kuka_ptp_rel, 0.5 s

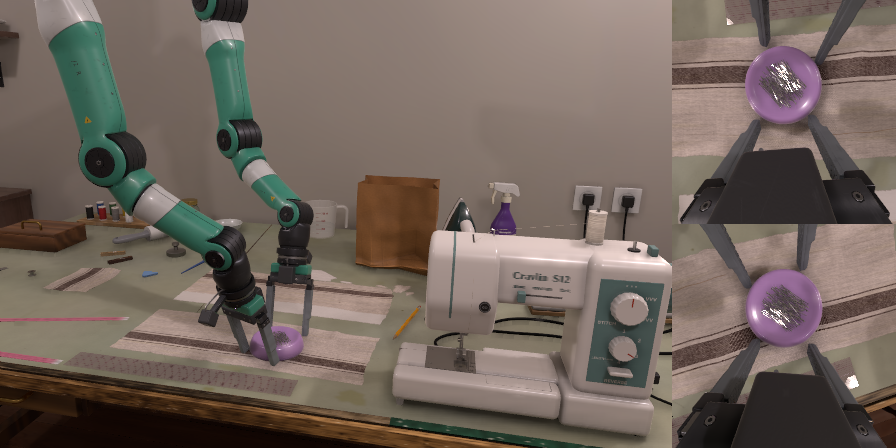R joints -19 3 55 -161 51 109, 237 -53 20, 6 29 -95, 98 -21 0, 70. L joints -17 3 56 -160 52 108, 237 58 21, 6 -30 -95, -98 -20 0, 70. Torso joints 568. Base. Camera 752 -821 530, -40 88 -26, 91 42 1

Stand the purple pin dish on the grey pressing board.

R: PTP_REL {A1 -0.33, A2 0.61, A3 -1.67, A4 0.25, A5 -1.09, A6 -0.10}
L: PTP_REL {A1 -0.67, A2 0.56, A3 -1.49, A4 -0.13, A5 -1.13, A6 0.57}
